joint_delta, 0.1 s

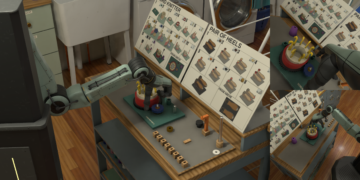R joints 74 10 99 17 -76 -27, 299 -502 93, 0 0 -100, 69 -73 0, 83, tips 20 -13 147, 20 125 148, 8 52 89, -14 48 80. Torso joints 706. Base. Camera -1246 -460 1202, 83 3 -56, 0 -100 -5

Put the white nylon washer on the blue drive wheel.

R506496507498498504488t500510502i500489502m500500500r500500500 B500500500
